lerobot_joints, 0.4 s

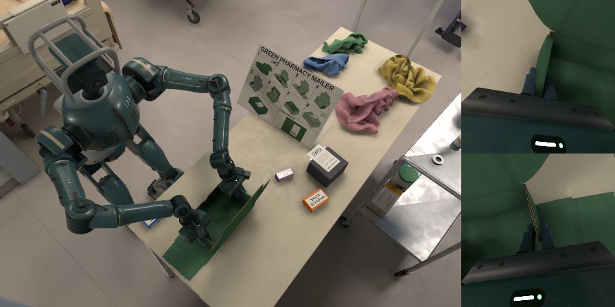R joints 102 25 -116 83 -104 57 69, 616 -125 18, 49 -1 -87, -4 -100 -1, 12. L joints 96 24 -107 82 66 -59 67, 629 98 22, 56 -3 -83, -4 -100 1, 12. Torso joints 314. Base. Camera 909 -385 1248, -31 43 -85, 81 58 0
{"right_j1.pos": 102.1, "right_j2.pos": 24.6, "right_j3.pos": -116.2, "right_j4.pos": 83.5, "right_j5.pos": -104.4, "right_j6.pos": 56.5, "right_j7.pos": 69.2, "right_grip.pos": 11, "left_j1.pos": 95.7, "left_j2.pos": 23.8, "left_j3.pos": -107.3, "left_j4.pos": 82.2, "left_j5.pos": 65.9, "left_j6.pos": -58.8, "left_j7.pos": 67.0, "left_grip.pos": 11, "t1.pos": 314.2, "forward.pos": 0.0, "left.pos": 0.0, "turn_left.pos": 0.0}

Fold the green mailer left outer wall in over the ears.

{"right_j1.pos": 101.1, "right_j2.pos": 24.1, "right_j3.pos": -117.5, "right_j4.pos": 84.1, "right_j5.pos": -107.8, "right_j6.pos": 55.1, "right_j7.pos": 72.4, "right_grip.pos": 11, "left_j1.pos": 93.6, "left_j2.pos": 23.4, "left_j3.pos": -108.7, "left_j4.pos": 81.7, "left_j5.pos": 62.7, "left_j6.pos": -56.3, "left_j7.pos": 68.5, "left_grip.pos": 4, "t1.pos": 312.2, "forward.pos": 0.0, "left.pos": -0.1, "turn_left.pos": 0.0}
